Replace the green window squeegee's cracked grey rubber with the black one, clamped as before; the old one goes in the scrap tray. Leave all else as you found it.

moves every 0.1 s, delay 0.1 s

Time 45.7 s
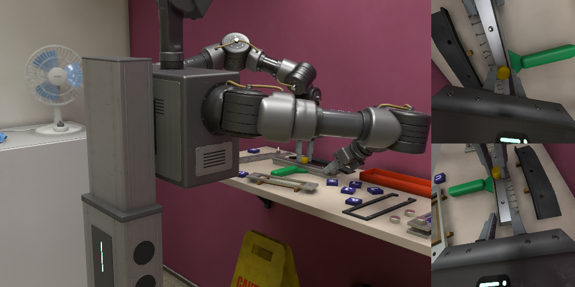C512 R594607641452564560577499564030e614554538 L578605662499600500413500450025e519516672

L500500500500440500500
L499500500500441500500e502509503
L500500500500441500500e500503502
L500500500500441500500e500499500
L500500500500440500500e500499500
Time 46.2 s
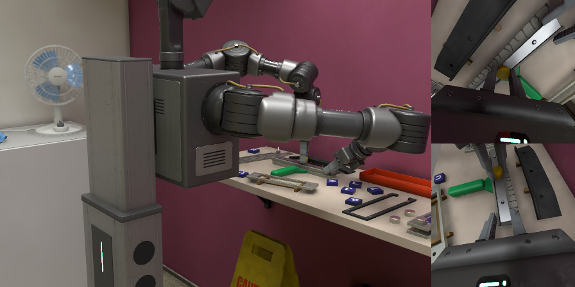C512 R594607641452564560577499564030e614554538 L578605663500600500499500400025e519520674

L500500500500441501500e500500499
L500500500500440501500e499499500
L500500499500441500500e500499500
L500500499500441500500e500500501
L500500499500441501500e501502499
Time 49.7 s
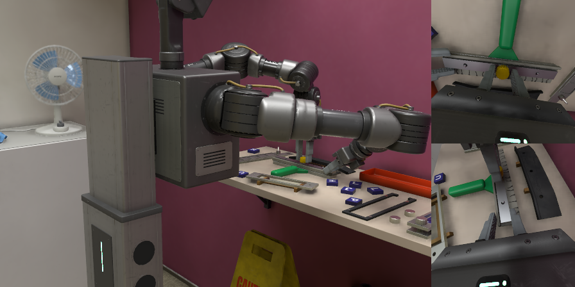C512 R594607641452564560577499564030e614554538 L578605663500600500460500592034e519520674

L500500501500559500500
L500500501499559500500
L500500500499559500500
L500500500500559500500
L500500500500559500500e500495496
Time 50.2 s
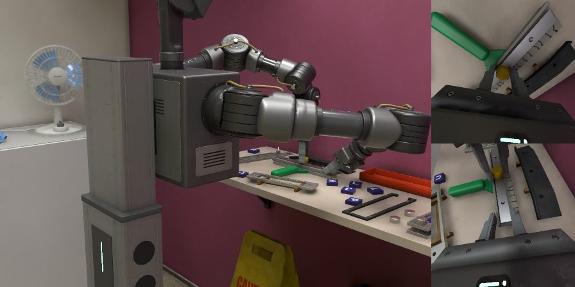C512 R594607641452564560577499564030e614554538 L577605663500600500567500574034e518514671

L500500500500559500500e500499499
L500500500500559500500e500502502
L500500500500558500500e500501501
L500500500500559500500
L500500500500560500500e500499499
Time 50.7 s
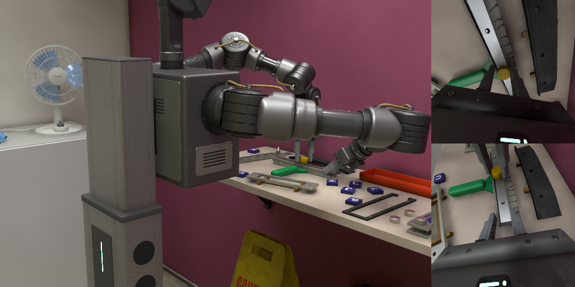C512 R594607641452564560577499564030e614554538 L577605663500600499600500490034e518513671

L500500500500559500500e500502501
L500501500499559500500e500502501
L500500501499560500500e500501500
L500499501500559500500e500500500
L501500500500559500500e500501500
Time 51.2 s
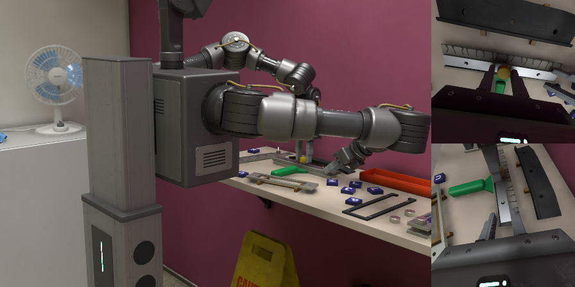C512 R594607641452564560577499564030e614554538 L577605663499600499541500409034e518514671

L501500500500558500500e500500499
L500500500500559500500e500499499
L500500501500559500500e499498500
L500500500499559500500e500500500
L500500500499560500500e500500500
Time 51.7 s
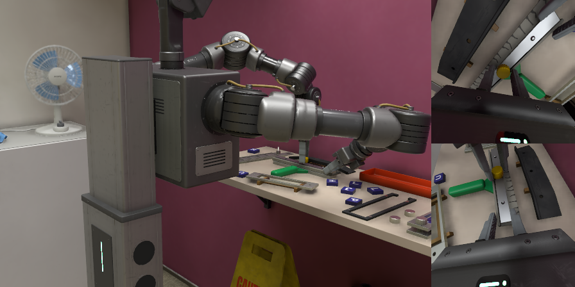C512 R594607641452564560577499564030e614554538 L577605663499600500434500424034e518513670

L500500500500559500500e500501501
L500500501500559500500
L500501500500559500500e499494497
L500500500500559500500
L500500500499546500500
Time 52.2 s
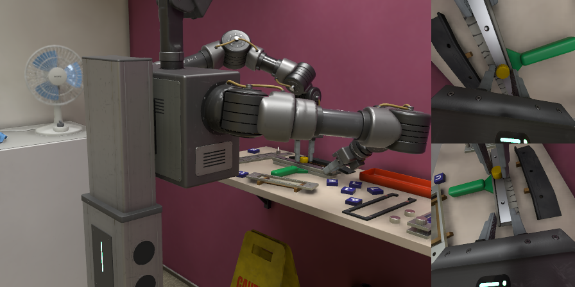C512 R594607641452564560577499564030e614554538 L577605663500600501400500508034e518511669

L500499500499525500500
L500500500500507500500
hold
hold
R500502499499500501506 L500500500500500500494
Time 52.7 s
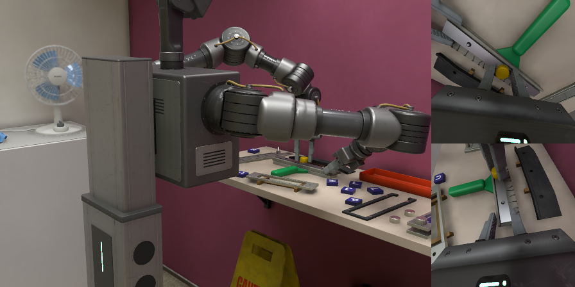C512 R594607641452564560577499564030e614554538 L577605663500600500408500539034e518510668

hold
R499502500
L500500500500499500494
hold
L500501501500500500494
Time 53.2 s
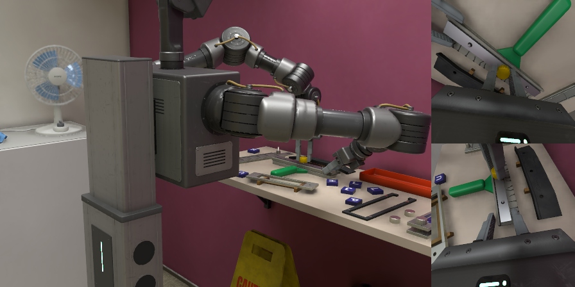C512 R594607641451564559577500564036e614554538 L578605663500600500408500539026e518510668

L500501500500488500500
L500500500500466500500
L500500500500448500500
L500500501500442500500
L500500501500441500500
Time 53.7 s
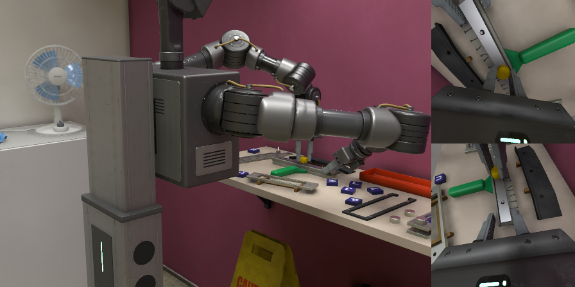C512 R594607641451564559577500564036e614554538 L577605663500600500405500469025e518514671

L500500500500441500500
L500500500500441500500
L500500500500441500500
L500500500500440500500e501508503
L501500500500440500500e501503500
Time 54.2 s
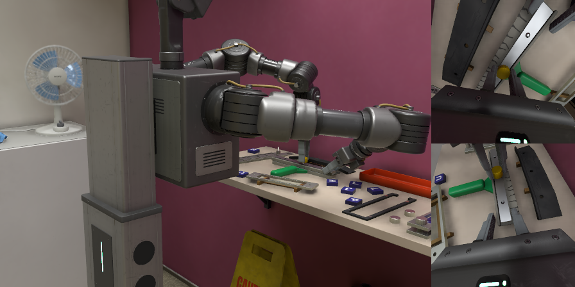C512 R594607641451564559577500564036e614554538 L577605663500600500469500405025e519520674

L500501500500441500500e501498498
L500501500500441500500e500499500
L500500500500441500500e501501500
L500500500500440500500e501501500
L500500500500441500500e501499499
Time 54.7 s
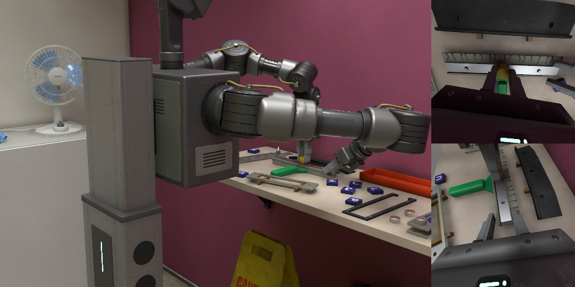C512 R594607641451564559577500564036e614554538 L577605663500600500573500432025e519520674

L500500500500441500500e500499500
L500500500500440500500e500501501
L500500500500441500500e500501501
L500500500500441500500e500499500
L500500500500441500500e501500499
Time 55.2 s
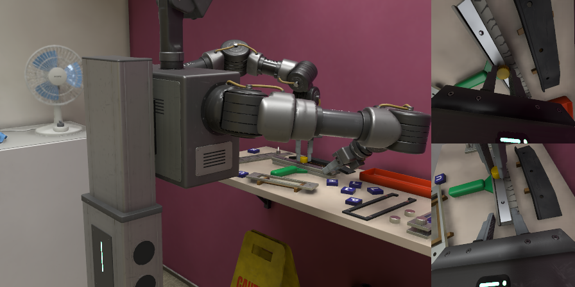C512 R594607641451564559577500564036e614554538 L577605663500600500596500529025e518520674

L500500500500441500500e501500499
L500501500500441500500e501500499
L501500501500441500500e500499499
L500500500500440500500e500500500
L500500500500441500500e500501500
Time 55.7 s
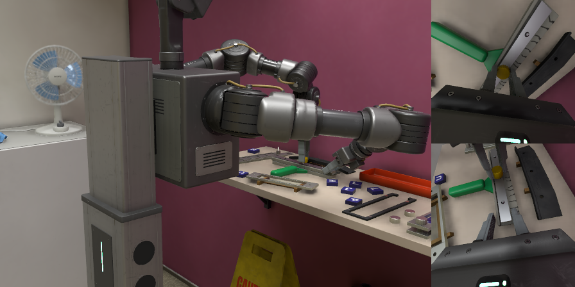C512 R594607641451564559577500564036e614554538 L577605663500600500523500597025e518519674

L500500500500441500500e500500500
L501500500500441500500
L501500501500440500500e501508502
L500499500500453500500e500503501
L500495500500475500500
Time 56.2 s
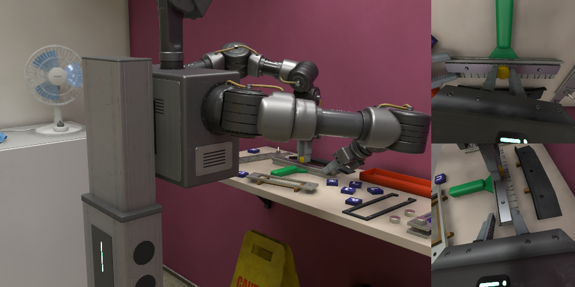C512 R594607641451564559577500564036e614554538 L578605663500600501436500577025e519521674

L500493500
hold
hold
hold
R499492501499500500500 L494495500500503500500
